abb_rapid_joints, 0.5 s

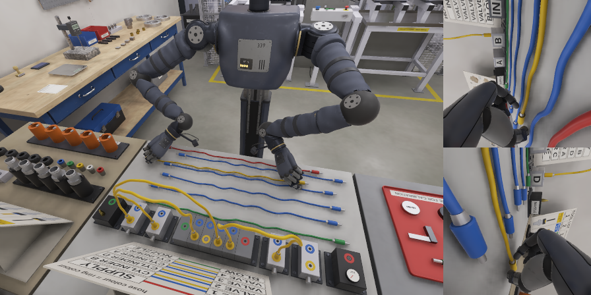R joints 25 61 -71 122 -14 -95 52, 411 -390 13, 5 -77 -64, 100 1 6, 10, tips 15 29 125, 16 65 125, 7 44 74, -10 40 66, -21 39 60. L joints 79 20 -135 117 31 -113 100, 405 231 13, 5 77 -64, -100 1 -6, 22, tips 15 -22 124, 15 -74 126, 7 -43 74, -10 -40 66, -21 -39 59. Torso joints 764. Base. Camera 940 95 674, -69 -20 -70, -24 97 -4
T_ROB_R: MoveAbsJ [24.8,61.1,-70.7,121.7,-14.5,-95.3,51.6], vmax, fine, tool0;
T_ROB_R: g_MoveTo 10.4;
T_ROB_R: Set_thumb [14.5,29.0,124.6];
T_ROB_R: Set_index [15.5,65.0,125.3];
T_ROB_R: Set_middle [6.7,43.7,73.9];
T_ROB_R: Set_ring [-10.0,40.4,65.6];
T_ROB_R: Set_little [-21.1,38.9,59.7];
T_ROB_L: MoveAbsJ [79.2,20.1,-134.9,117.4,31.1,-113.0,99.5], vmax, fine, tool0;
T_ROB_L: g_MoveTo 21.5;
T_ROB_L: Set_thumb [14.5,-22.0,124.0];
T_ROB_L: Set_index [14.6,-74.0,125.8];
T_ROB_L: Set_middle [6.6,-43.1,73.8];
T_ROB_L: Set_ring [-9.7,-40.3,65.8];
T_ROB_L: Set_little [-21.3,-38.9,59.5];
Set_torso [763.8];
Set_base [0.0,0.0,0.0];

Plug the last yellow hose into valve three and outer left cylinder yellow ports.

T_ROB_R: MoveAbsJ [24.7,61.0,-70.7,121.5,-14.5,-95.1,51.8], vmax, fine, tool0;
T_ROB_R: g_MoveTo 11.6;
T_ROB_R: Set_thumb [19.5,27.4,124.5];
T_ROB_R: Set_index [14.8,65.1,125.6];
T_ROB_R: Set_middle [6.6,43.7,74.0];
T_ROB_R: Set_ring [-10.0,40.4,65.5];
T_ROB_R: Set_little [-21.2,39.4,59.2];
T_ROB_L: MoveAbsJ [80.7,20.3,-134.9,118.7,32.3,-112.9,99.6], vmax, fine, tool0;
T_ROB_L: g_MoveTo 18.6;
T_ROB_L: Set_thumb [16.0,-22.8,124.1];
T_ROB_L: Set_index [15.4,-71.2,125.7];
T_ROB_L: Set_middle [6.6,-43.1,73.9];
T_ROB_L: Set_ring [-9.8,-40.4,65.4];
T_ROB_L: Set_little [-21.0,-39.0,58.9];
Set_base [0.1,0.0,0.0];
